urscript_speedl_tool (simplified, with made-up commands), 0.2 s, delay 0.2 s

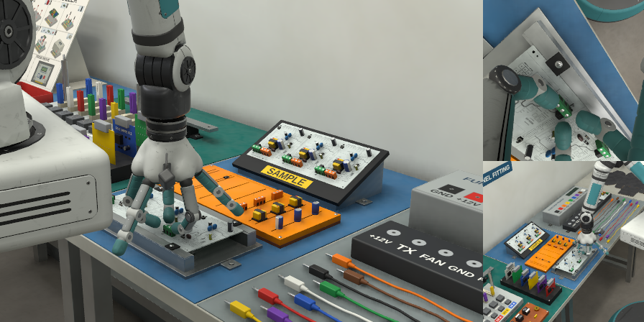R -109 463 1002, 0 100 0, -66 0 75, 26, tips 0 -21 133, 112 -37 130, 12 17 133, -13 17 132, -110 -36 132. Base. Camera 488, 0 33 94, 100 -1 0

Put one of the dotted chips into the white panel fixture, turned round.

speedl(in_tool([0.003, -0.005, -0.041, 0.00, 0.00, 0.00]), a=5)
rq_move(213)
set_thumb([0.000, 0.000, 0.000])
set_index([0.000, 0.000, 0.000])
set_middle([0.000, 0.000, 0.000])
set_ring([0.000, 0.000, 0.000])
set_little([0.000, 0.000, 0.000])
set_base([0.000, 0.000, 0.00])
